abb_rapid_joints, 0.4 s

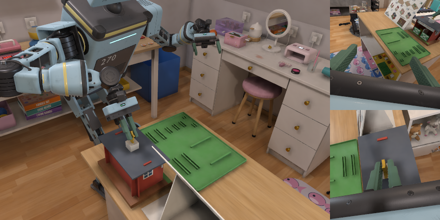R joints 130 68 -103 124 -127 74 78, 544 -350 957, 62 -16 -77, -26 -97 0, 12. L joints 19 50 31 131 -82 62 -31, 443 320 1022, 65 -69 -31, -75 -66 -9, 110. Torso joints 386. Base. Camera 1041 -848 1551, -48 66 -57, 79 61 4
T_ROB_R: MoveAbsJ [129.8,68.4,-103.4,124.2,-127.0,73.7,77.8], vmax, fine, tool0;
T_ROB_R: g_MoveTo 12.4;
T_ROB_L: MoveAbsJ [19.0,49.6,31.0,130.7,-82.3,61.9,-31.4], vmax, fine, tool0;
T_ROB_L: g_MoveTo 110.0;
Set_torso [386.5];
Set_base [0.0,0.0,0.0];

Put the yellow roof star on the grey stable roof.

T_ROB_R: MoveAbsJ [129.6,68.4,-103.3,124.3,-127.2,73.7,77.9], vmax, fine, tool0;
T_ROB_R: g_MoveTo 53.0;
